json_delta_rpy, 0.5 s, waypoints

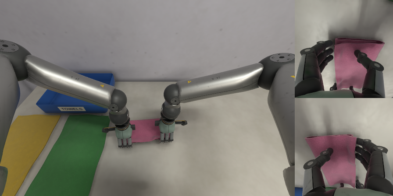R 435 -92 39, 5 1 -100, -100 -7 -5, 57, tips 0 -38 145, 23 37 147, 0 37 147, -23 37 146. L 409 110 38, 5 1 -100, 100 6 5, 56, tips 0 37 145, 23 -36 147, 0 -37 146, -23 -37 147. Base. Head 0 48. Camera 134 0 662, 67 0 -74, 0 -100 0

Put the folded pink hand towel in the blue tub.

{"right": {"position": {"x": -18.1, "y": 1.4, "z": -10.6}, "rotation": {"roll": 0.0, "pitch": -4.1, "yaw": 0.2}, "grip": 0.36, "thumb": {"thumb_x": 0.0, "thumb_y": 5.9, "thumb_z": -0.5}, "index": {"index_x": 0.0, "index_y": -4.3, "index_z": 0.0}, "middle": {"middle_x": 0.0, "middle_y": -4.8, "middle_z": 0.0}, "ring": {"ring_x": 0.0, "ring_y": -3.8, "ring_z": 0.0}}, "left": {"position": {"x": -7.8, "y": -0.6, "z": -11.8}, "rotation": {"roll": 0.3, "pitch": -4.1, "yaw": 0.5}, "grip": 0.38, "thumb": {"thumb_x": 0.0, "thumb_y": -3.8, "thumb_z": 0.0}, "index": {"index_x": 0.0, "index_y": 3.8, "index_z": 0.0}, "middle": {"middle_x": 0.0, "middle_y": 3.4, "middle_z": 0.0}, "ring": {"ring_x": 0.0, "ring_y": 4.6, "ring_z": 0.0}}, "base": {"forward": -0.5, "left": 0.0, "turn_left": 0.0}}
